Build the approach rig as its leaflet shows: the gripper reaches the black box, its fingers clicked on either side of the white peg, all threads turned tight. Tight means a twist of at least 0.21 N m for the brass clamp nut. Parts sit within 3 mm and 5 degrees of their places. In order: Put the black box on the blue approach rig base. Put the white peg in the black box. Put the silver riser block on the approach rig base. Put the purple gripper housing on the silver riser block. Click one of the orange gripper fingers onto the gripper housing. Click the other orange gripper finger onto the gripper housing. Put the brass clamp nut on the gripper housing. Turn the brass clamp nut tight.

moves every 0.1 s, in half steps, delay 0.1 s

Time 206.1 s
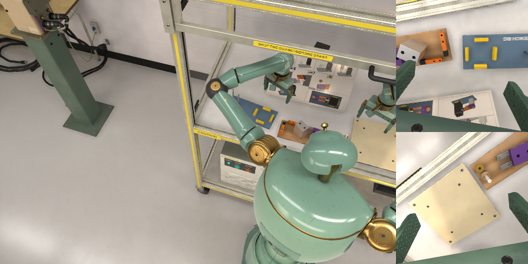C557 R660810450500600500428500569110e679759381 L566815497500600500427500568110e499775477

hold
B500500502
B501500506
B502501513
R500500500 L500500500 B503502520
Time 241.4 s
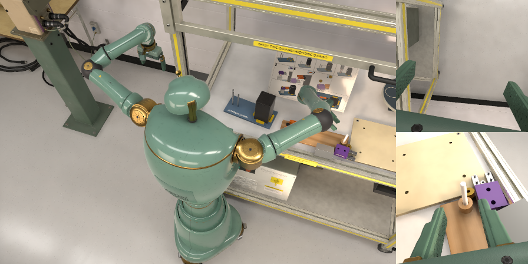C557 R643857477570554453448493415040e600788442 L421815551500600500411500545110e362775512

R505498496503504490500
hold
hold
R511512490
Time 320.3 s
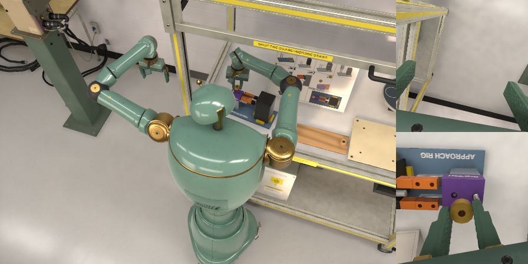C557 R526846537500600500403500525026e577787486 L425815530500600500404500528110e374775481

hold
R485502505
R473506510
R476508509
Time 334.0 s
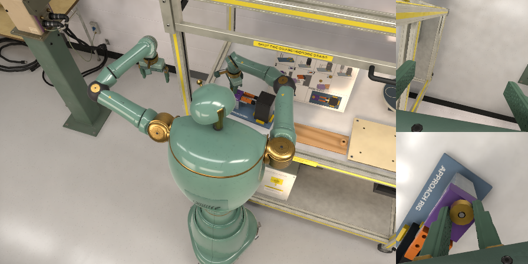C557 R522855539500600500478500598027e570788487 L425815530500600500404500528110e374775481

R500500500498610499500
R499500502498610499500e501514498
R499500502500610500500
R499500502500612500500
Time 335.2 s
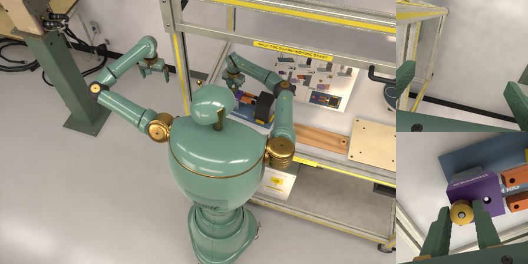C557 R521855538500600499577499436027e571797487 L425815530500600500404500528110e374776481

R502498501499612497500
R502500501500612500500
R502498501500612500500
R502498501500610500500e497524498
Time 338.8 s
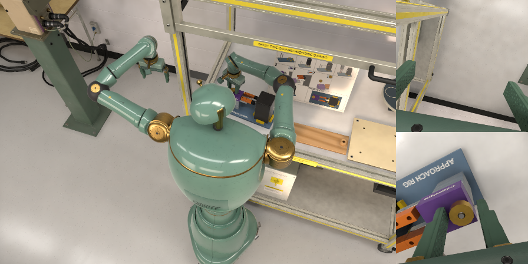C557 R521856539500600500424500565037e570787487 L425815530500600500404500528110e374776481

R501498498
R501498498500508500463
R500498500500542500500
R500500500500580500500
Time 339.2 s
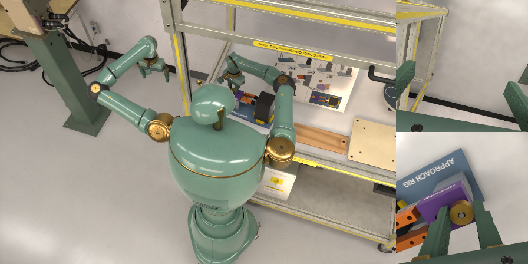C557 R522855539500600500428500570027e570787487 L425815530500600500404500528110e374776481

R500500500500600500500
R500500500500602500500
R500500500500602500500
R500500500500602500500e501518503
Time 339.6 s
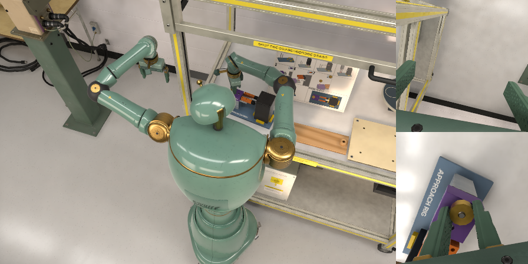C557 R522855539500600500493500600027e570788487 L425815530500600500404500528110e374776481

R499500502500600500500
R499500502500600500500
R499500502500600500500
R499500502500602500500
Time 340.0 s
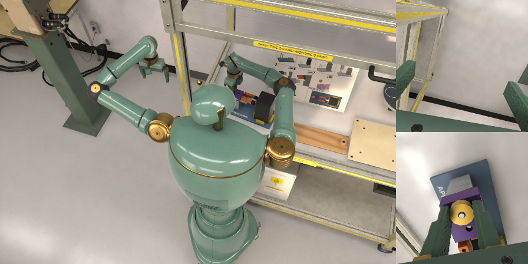C557 R522856539501600500571500571027e571791487 L425815530500600500404500528110e374776481

R499500502500602500500
R501500503500600500500
R501500503500600500500
R501500503500602500500
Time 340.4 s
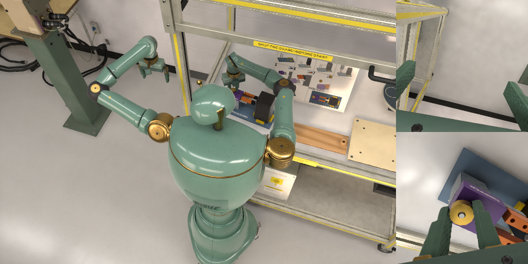C557 R522856538501600499599500512027e571793488 L425815530500600500404500528110e374776481

R501500503500602500500
R501500503500602500500
R501500503500602500500e500520500
R502500501501602498500
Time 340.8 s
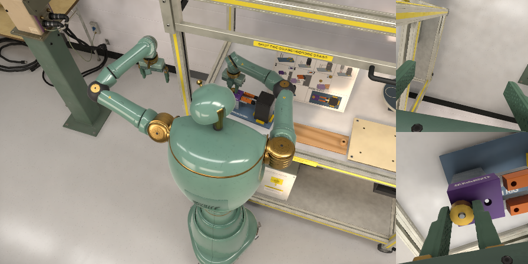C557 R521856539500600499580499440027e571796487 L425815530500600500404500528110e374776481

R502500501501604498500
R502500501500598500500
R502500501500578500500
R502498501498554499500
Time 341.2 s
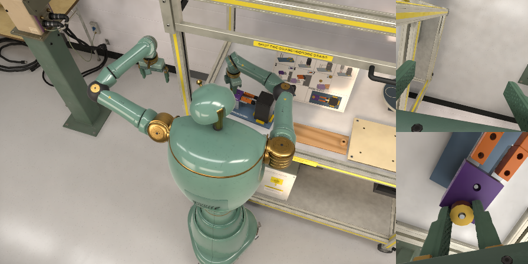C557 R521856539500600499520499402027e571799487 L425815530500600500404500528110e374775481

R500498500498530499500
hold
hold
R500498500500532500500
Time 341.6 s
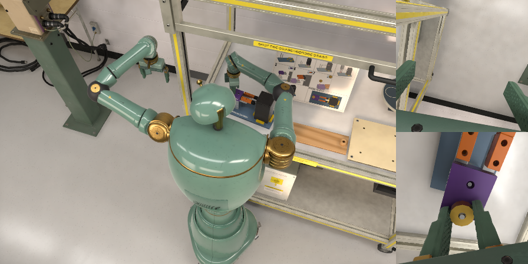C557 R522856539500600499501499400026e571800487 L425815530500600500404500528110e374775481

R500498500500560500500
R500498500500544500500
R500498500500518500500
hold
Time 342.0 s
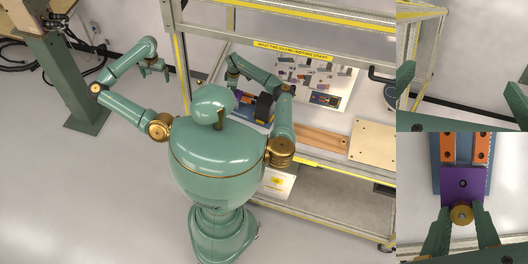C557 R521856539500600499474499403027e571801487 L425815530500600500404500528110e374775481

hold
R500498500500502500516
hold
hold
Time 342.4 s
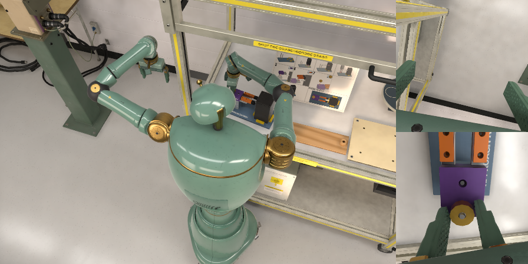C557 R522856539500600499474499404043e571801487 L425815530500600500404500528110e374775481

R500500500
hold
hold
R499470497
R498440492500500500540
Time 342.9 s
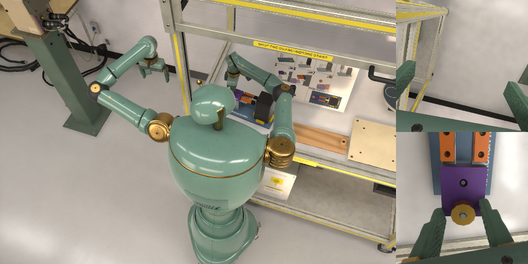C557 R521855539500600499473499404043e571801487 L425815530500600500404500528110e374775481

R485422470500500500540
R471414446500500500540e510460499
R463412432500500500535
R459414427
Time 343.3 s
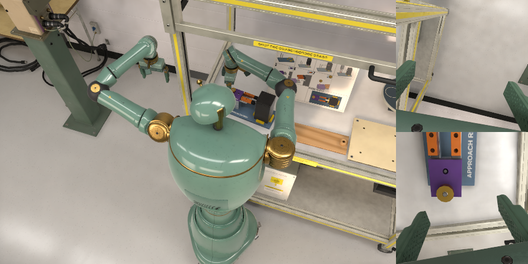C557 R517838531500600500473500404099e573793487 L425815530500600500404500528110e374775481

R459414425
R460414426
R461414424
R460418426
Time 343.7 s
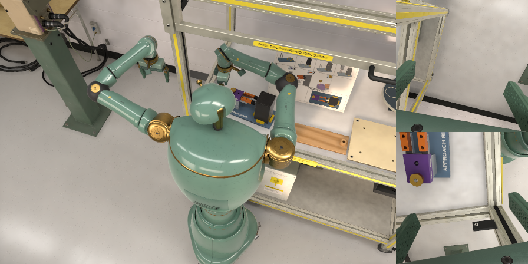C557 R507817514500600500473500404110e571780486 L425815530500600500404500528110e374775481

R467432439
R477452456
R488474477
hold
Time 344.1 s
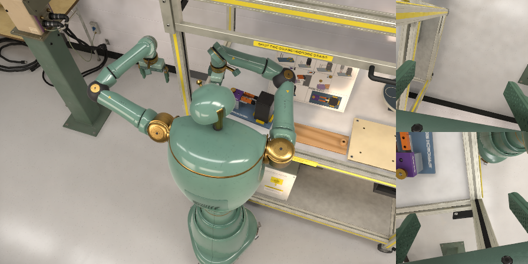C557 R502806504500600500473500404110e568774485 L425815530500600500404500528110e374775481

hold
hold
hold
hold
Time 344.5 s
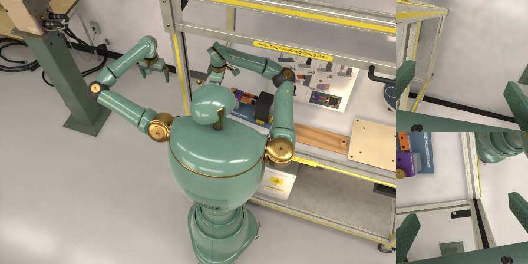C557 R502806504500600499473499404110e568773485 L425815530500600500404500528110e374775481

hold
hold
hold
hold
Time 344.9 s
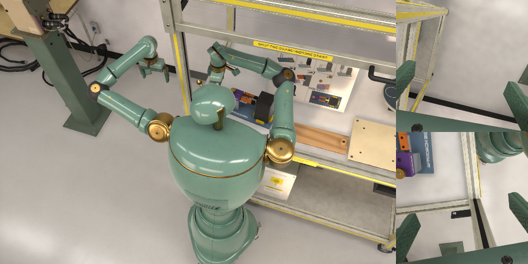C557 R502806504500600499473499404110e568773485 L425815530500600500404500528110e374775481

hold
hold
hold
hold
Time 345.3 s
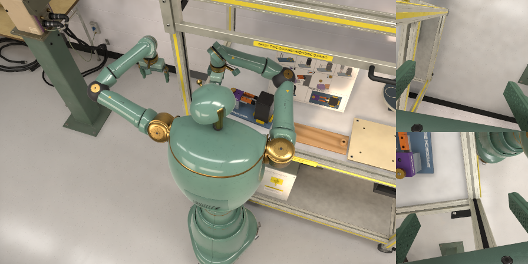C557 R502806504500600499473499404110e568773485 L425815530500600500404500528110e374775481

done
